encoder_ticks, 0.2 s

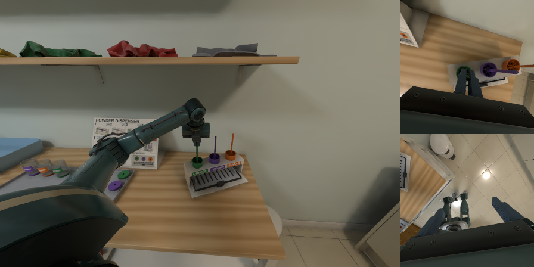R joints 155 38 -125 81 -44 109 -145, 403 -256 497, 0 0 -100, 0 -100 0, 110. L joints 68 55 -51 98 56 -101 -117, 542 367 231, 36 23 -90, 54 -84 1, 7. Torso joints 414. Base. Head 34 27. Camera 104 51 553, 74 50 -45, 56 -83 0
3812,2478,628,2975,1542,3284,404,110,2826,2673,1462,3166,2684,897,719,7,414,0,0,2048,2437,2352

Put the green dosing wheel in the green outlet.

3811,2477,628,2973,1542,3284,403,110,2825,2673,1462,3163,2687,897,718,6,414,0,0,2048,2437,2352
